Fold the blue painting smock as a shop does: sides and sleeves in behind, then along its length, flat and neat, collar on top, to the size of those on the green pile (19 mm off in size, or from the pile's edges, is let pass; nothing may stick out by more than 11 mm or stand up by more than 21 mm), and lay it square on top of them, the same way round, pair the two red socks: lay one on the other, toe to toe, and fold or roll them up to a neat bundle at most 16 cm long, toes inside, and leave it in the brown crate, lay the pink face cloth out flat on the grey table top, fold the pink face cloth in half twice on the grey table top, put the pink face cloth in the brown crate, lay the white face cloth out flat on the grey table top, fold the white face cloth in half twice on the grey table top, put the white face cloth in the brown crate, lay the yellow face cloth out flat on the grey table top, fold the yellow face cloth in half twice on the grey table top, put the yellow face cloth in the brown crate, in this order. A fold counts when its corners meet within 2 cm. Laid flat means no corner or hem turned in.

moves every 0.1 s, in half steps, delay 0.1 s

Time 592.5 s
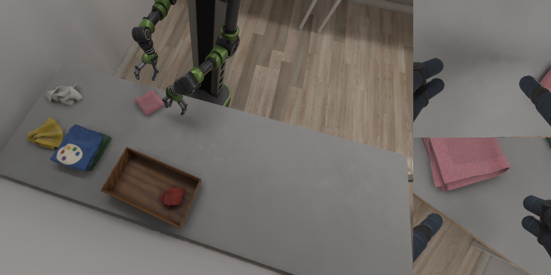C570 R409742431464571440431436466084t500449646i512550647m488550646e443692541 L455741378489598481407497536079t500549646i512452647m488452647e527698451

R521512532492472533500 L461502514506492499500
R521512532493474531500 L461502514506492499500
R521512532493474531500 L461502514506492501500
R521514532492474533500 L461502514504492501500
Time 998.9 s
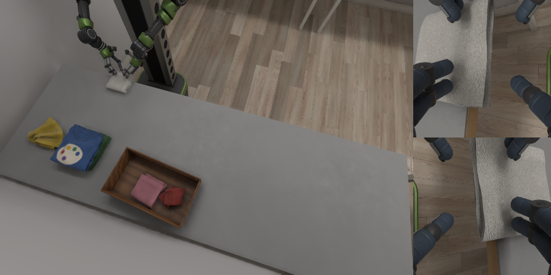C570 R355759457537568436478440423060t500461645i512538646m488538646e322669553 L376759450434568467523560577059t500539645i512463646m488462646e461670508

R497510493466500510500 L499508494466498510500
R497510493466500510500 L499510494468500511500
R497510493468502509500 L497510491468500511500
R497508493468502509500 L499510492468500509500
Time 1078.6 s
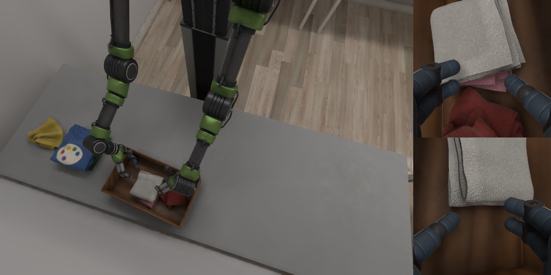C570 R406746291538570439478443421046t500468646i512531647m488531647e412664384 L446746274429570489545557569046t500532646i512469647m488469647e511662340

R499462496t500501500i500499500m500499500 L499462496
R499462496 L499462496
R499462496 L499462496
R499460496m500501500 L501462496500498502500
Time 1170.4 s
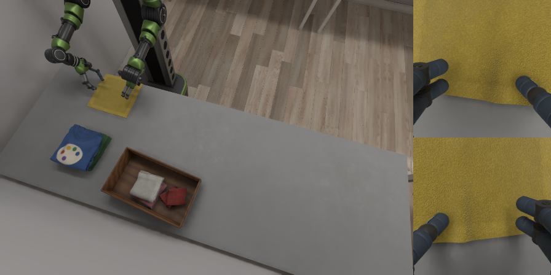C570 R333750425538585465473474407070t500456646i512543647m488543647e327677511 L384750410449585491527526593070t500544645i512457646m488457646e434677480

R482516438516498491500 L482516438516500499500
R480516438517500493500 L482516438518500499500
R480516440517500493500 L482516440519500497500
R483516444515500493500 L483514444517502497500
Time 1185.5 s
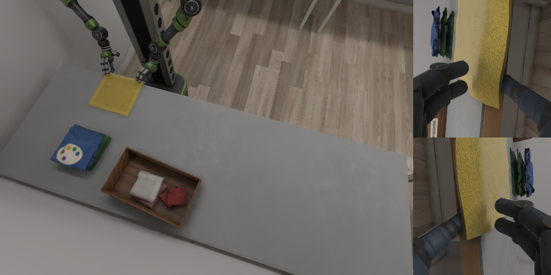C570 R340763455508529405492405471023t500480646i512521647m488520647e289665538 L394763439442529424509595529028t500524645i512478647m488478647e480664484

Rt500506500i500494500m500494500 Lt500496500i500505500m500506500
Rt500506500i500494500m500494500 Lt500496500i500505500m500506500
Rt500506500i500494500m500494500 Lt500496500i500505500m500506500
Rt500507499i500494499m500494499 Lt500496500i500505500m500506500
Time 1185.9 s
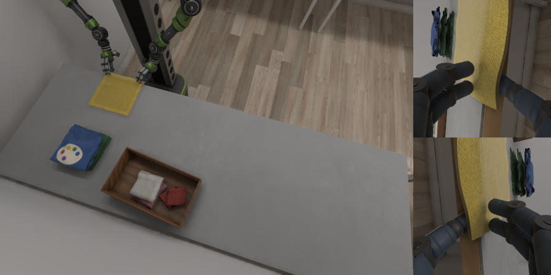C570 R340763455508529405492405470011t500485646i512514647m488513647e289665537 L394763439442529424509595529018t500519645i512484647m488485647e480664484

Rt500507499i500494499m500494499 Lt500496500i500505500m500506500
Rt500508499i500494500m500494500 Lt500496500i500505500m500506500
Rm500495500 Lt500496501i500505500m500506500
Rt500508499i500496500m500494500 Lt500496501i500505500m500506500
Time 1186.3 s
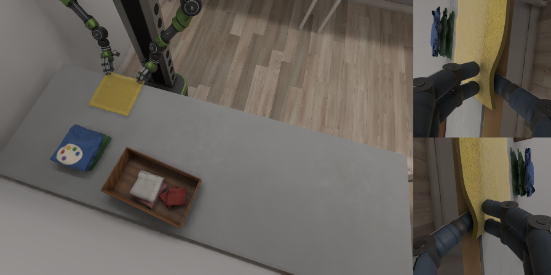C570 R340763456508529405492405470002t500489647i512508647m488508647e289664537 L394763439442529424509595529007t500515645i512489647m488491647e480664484

Rt500509499i500494500m500493499 Lt500495500i500505500m500506499
Rt500509498 Lt500494500i500506500m500507499
Rt500508497i500496499m500496498 Lt500493499i500506499
Rt500513495i500493497m500490496 Lt500498499i500507499m500504498
Rt500519491i500489494m500486493 L498502498t500491496i500507497m500509496
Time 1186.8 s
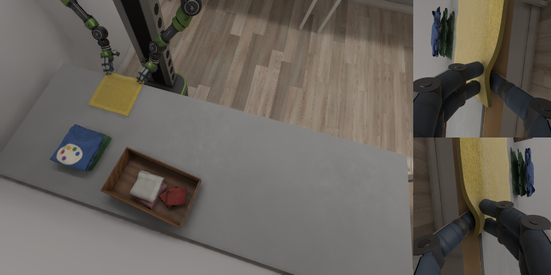C570 R340763456508529405492405470000t500490648i512505648m488506648e288664537 L394762439442529424509595529002t500512647i512494648m488492649e480664484

Rt500524488i500485492m500482491 Lt500485493i500511495m500514494
Rt500523488 Lt500479490i500514493m500519492
Rm500483492 Li500514493
R501500494i500486493 L500500500
hold
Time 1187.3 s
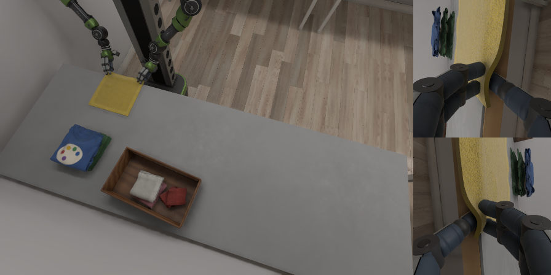C570 R340762456508529405492405470000t500492647i512505647m488505648e288664537 L394762439442529424509595529001t500512647i512495647m488493648e480664484

R501498496 L500500500
L500500500
R501498496 L500498500
hold
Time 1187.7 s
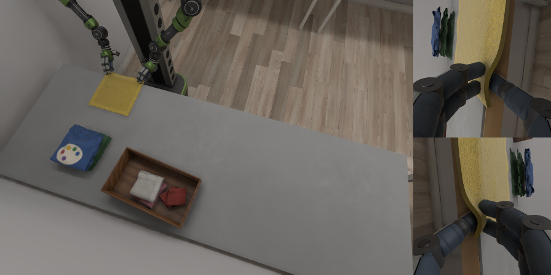C570 R340762456508529405492405470000t500492647i512505647m488504648e288664537 L394762439442529424509595529001t500512647i512495647m488493648e480664483

R502498498 L500498502
hold
R502498498 L500498502
R500498500t500519491i500488495m500486494
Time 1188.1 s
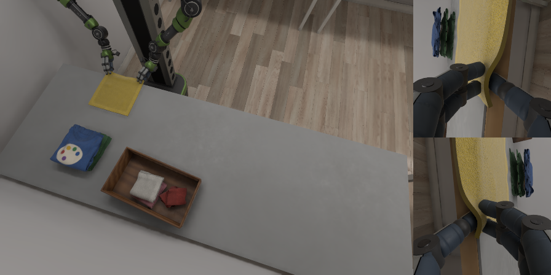C570 R340762456508529405492405470000t500492647i512505647m488504647e287664535 L394762440442529424509595529001t500512647i512495647m488494648e481664482

Rt500520490i500486494m500485493
R500496500t500521489m500484492 L502498502
hold
Ri500486493 L502498502
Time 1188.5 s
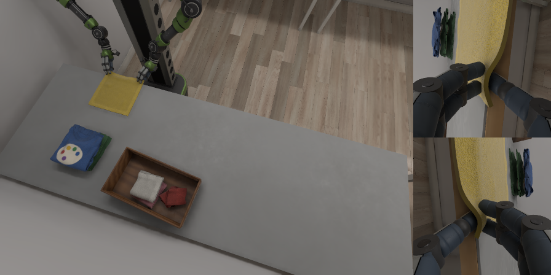C570 R340761456508529405492405470000t500492647i512505647m488504648e286664534 L394761440442529424509595529001t500512647i512494647m488494648e481664480

R502498502t500518492i500488495m500487494 L500498502
R502496502t500514494i500491497m500490496
Rt500513495i500492497m500491496 L500498500
L500496500
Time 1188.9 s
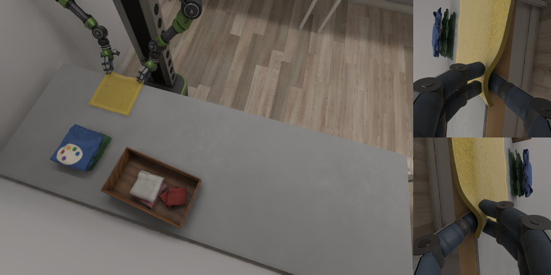C570 R340761456508529405492405470000t500492647i512505647m488504648e285664533 L394761440442529424509595529001t500512647i512494647m488494648e482664478

R500498500
hold
R500496500 L500498500
hold
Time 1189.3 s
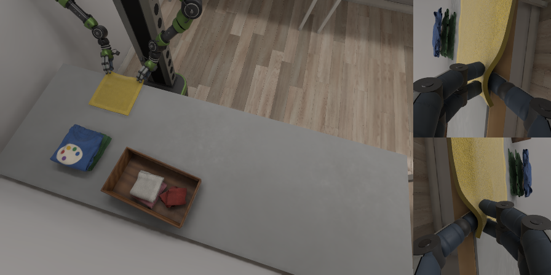C570 R340761456508529405492405471000t500492647i512505647m488504648e285664533 L394761440442529424509595529000t500512647i512494647m488495648e482663478

L500498500
hold
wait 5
R498492502508500499500 L504494501507500495500
R498480502513500496500 L504482499513500494500
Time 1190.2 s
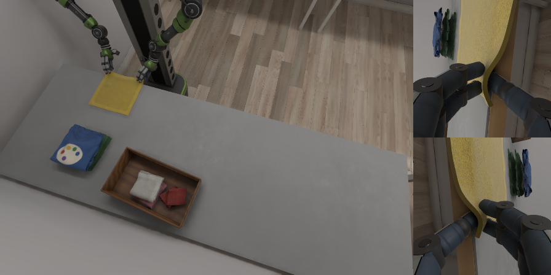C570 R340760456508529405492405471000t500492647i512505647m488504648e284664534 L394760440442529424509595529000t500512647i512494647m488495648e482663479

R498472500517502495500 L504472499517500495500
R500466500515500494500 L498464500517500497500m500516492
R498466498517500495500 L498464498515500496500
R499468496517500495500 L497466495517502497500
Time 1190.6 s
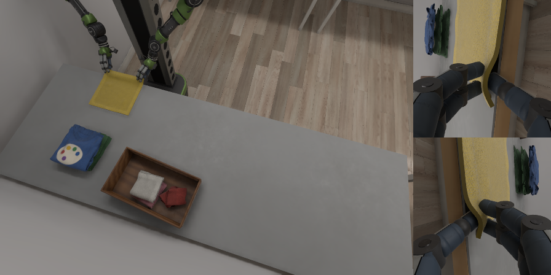C570 R340757456508537408489408462000t500492647i512505647m488504648e292661549 L395757440444538426512592538000t500512647i512494647m488495648e482661498

R498468487519498493500 L496468489519502495500
R497468481521498494500 L493468485521502496500
R496468477522498492500t500514493i500491496m500489495 L489468480523502494500
R496468477522498492500t500516492i500490495m500488494 L490468478523502494500
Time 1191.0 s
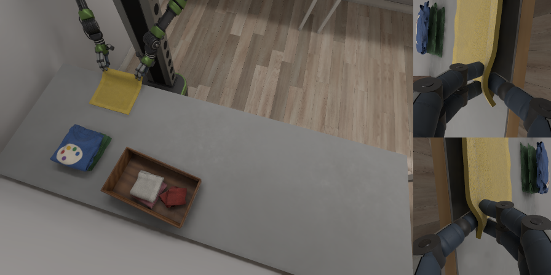C570 R339751455509548413486414451000t500492647i512505647m488504648e309659561 L394751438445547431514587548000t500512647i512494648m488495648e473659516

R494468477522498492500t500514493i500491496m500489495 L490468476523502494500
R494468475524498492500t500513495i500492497m500491496 L492470474523500494500
R493474472521500494500 L493474472521500494500
R491480470519500495500t500513494m500490496 L491480470519500495500
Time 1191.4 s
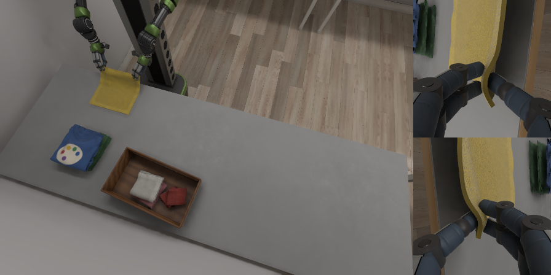C570 R338745450513560421482423438000t500492647i512505647m488504648e326662560 L393745434447560440518577561000t500512647i512494647m488495648e460662522

R491484470517500495500m500491496 L491484470517500495500
R491484468515500494500 L491484470515500494500
R491486470515500494500 L491486470515500494500
R491486470517500497500 L491486470517500495500
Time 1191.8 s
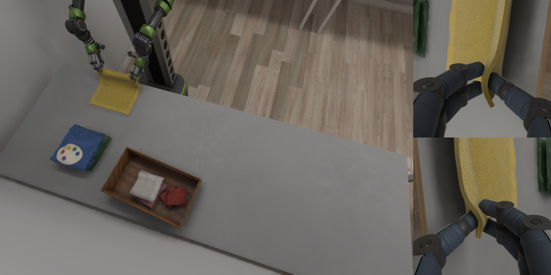C570 R337742446515567427480430432000t500492647i512505647m488505648e329665556 L391742429449567446520570568000t500512647i512494647m488495648e455665519

R491484468517500497500 L491484468517500495500
R489484468517500495500 L491484468517500495500
R489488468515500494500 L491488468515500494500
R489494468515500496500 L489494468515500496500
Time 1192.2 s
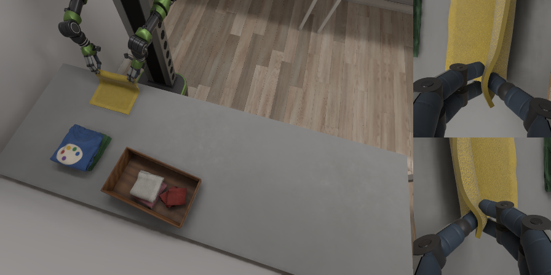C570 R335740440516574434478438425000t500492647i512505647m488505648e331669547 L390740424451574453522562575000t500512647i512494647m488495648e449669513

R490496466513500496500 L490496466513500496500
R490498466513500496500 L490498466513500496500
R490498466513500496500 L490498466513500496500
R490498466515500496500 L490498466513500496500
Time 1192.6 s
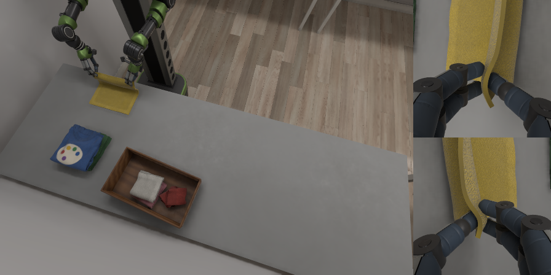C570 R333739434519579442476446419000t500492647i512505647m488505648e331674535 L388739417453579461523554581000t500512647i512494647m488495648e443673502

R490496466515500496500 L490496466513500496500
R490498466513500496500 L490498466513500496500
R491502468511500496500 L489502468513500496500
R491506468511500498500 L489506468511500496500
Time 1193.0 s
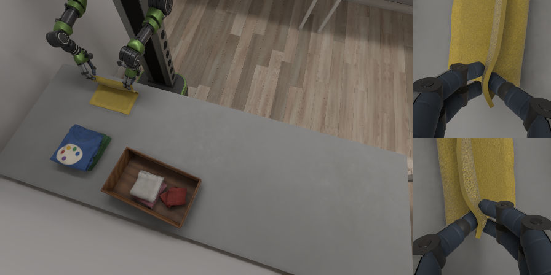C570 R332739428520583448475453415000t500492647i512505647m488505648e330676527 L386739412455582466525548584000t500512647i512494647m488496648e440675495

R491510468509500497500 L491510468509500497500
R489510468509500497500 L491510468509500497500
R489510468507500497500 L491510468509500497500
R489510468509500497500 L489510468509500497500
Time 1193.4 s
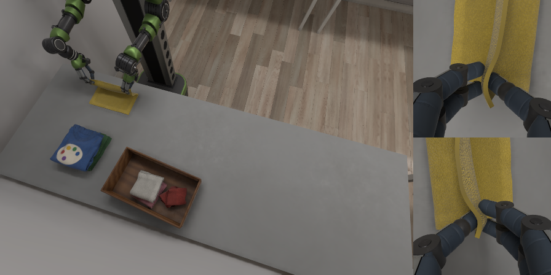C570 R330741422522585453475458413000t500492647i512505647m488505648e328677518 L385741406456585472525542587000t500512647i512494647m488496648e436677486

R491512468509500497500 L489510468507500497500
R491510468508500499500 L491510468507500497500
R493512472508500499500 L493512472509500497500
R492512474509500497500 L492514474509500497500
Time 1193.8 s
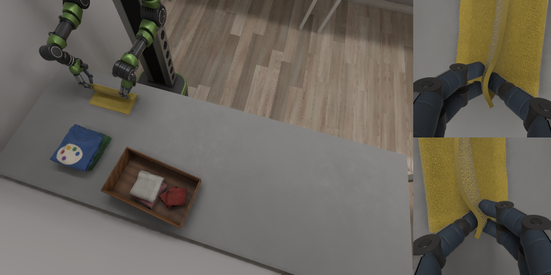C570 R328743416523587457474463411000t500492647i512505647m488505648e327677509 L383743400458587476526537589000t500512647i512494647m488496648e433677478

R494514477509500497500 L492516476509500497500
R494514479509500497500 L494514477509500497500
R494516479509500497500 L494514479509500497500
R494516479509500497500 L494514479509500497500
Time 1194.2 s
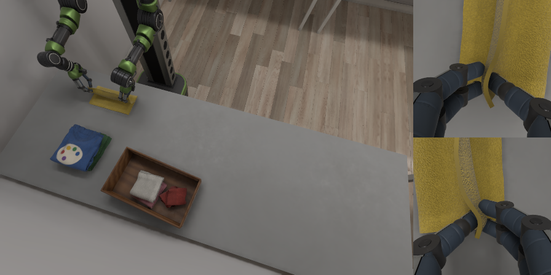C570 R327746411525589463474469409000t500492647i512505647m488505648e325677499 L381746395459589482527531591000t500512647i512494647m488496647e429677468

R494516479509500497500 L494514479509500497500
R494514479509500497500 L494514477511500498500
R494516479511500496500 L494516479511500496500
R494518479513500496500 L494518479513500496500
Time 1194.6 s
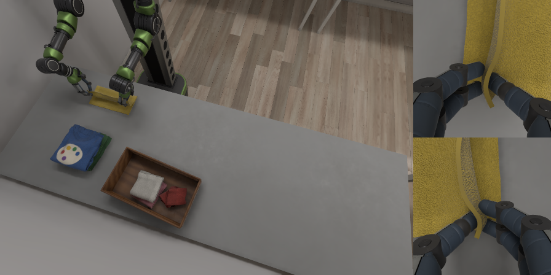C570 R326749407526591467473474407000t500492647i512505647m488505648e323676493 L380749391460591486527526593000t500512647i512494647m488496647e427676462

R494520479513500496500 L493520481513500496500
R493518481513500498500 L495518481513500496500
R496512489509500497500 L496512489
L499504496
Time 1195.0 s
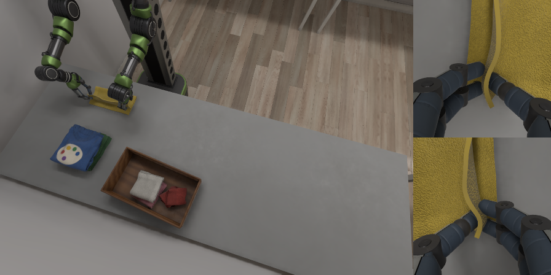C570 R324753404528592474473482405000t500492647i512505647m488505648e321674483 L379752387462592494528518594000t500512647i512494647m488496647e424674452

hold
hold
hold
R500498500
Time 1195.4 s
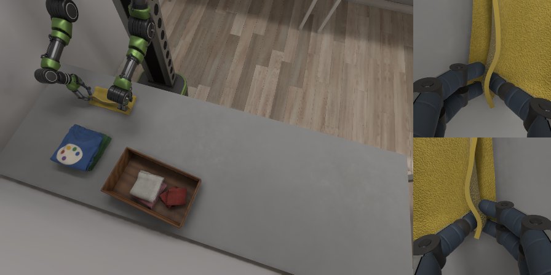C570 R324753403529593476473484405000t500492647i512505647m488504648e321673481 L379753387463593495528516595000t500512647i512494647m488496647e423673451

L500500500
hold
R500498500
hold
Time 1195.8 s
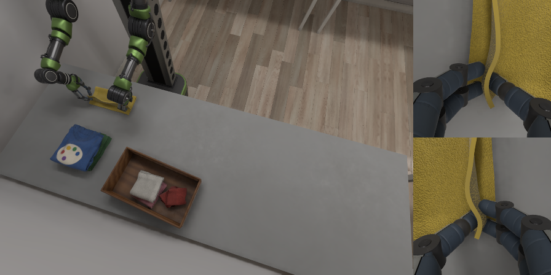C570 R324753403529593476473484405000t500492647i512505647m488504648e321673480 L379753386463593495528516595000t500512647i512494647m488496647e423673450

hold
hold
R500498502
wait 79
R502504502504500499500 L500504502504500499500
R502508502506500499500 L500508502507500497500
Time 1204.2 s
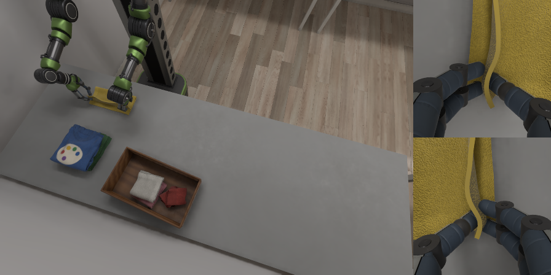C570 R324753403529593476473484405000t500492647i512505647m488504648e321673480 L379753387463593495528516595000t500512647i512494647m488496647e423673450

R500512500511500498500 L500512500511500498500
R500514500511500498500 L500514502511500498500
R500514498511500496500 L500514500511500496500
R502512500511500498500 L502512502511500496500
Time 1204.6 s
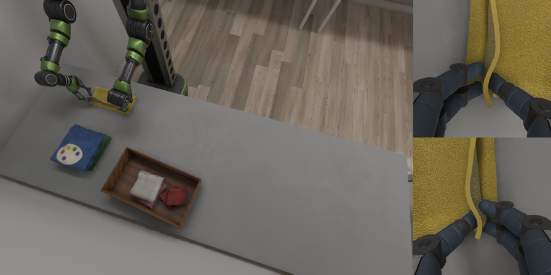C570 R324755403530593481472490404000t500492647i512505647m488504648e320671476 L379755387464593500528511595000t500512647i512494647m488496647e421671446

R500506502 L502506502
hold
hold
R502498502
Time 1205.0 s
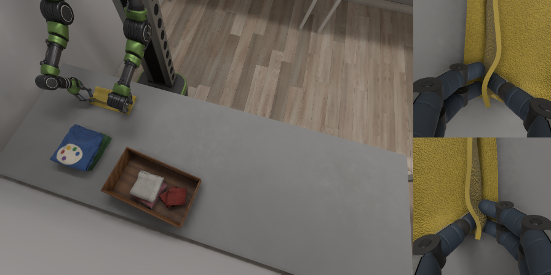C570 R324757403531594485472494404000t500492647i512505647m488504648e319670472 L379757387466594505528506596000t500512647i512494647m488496647e420670442

hold
hold
hold
hold
R501500504
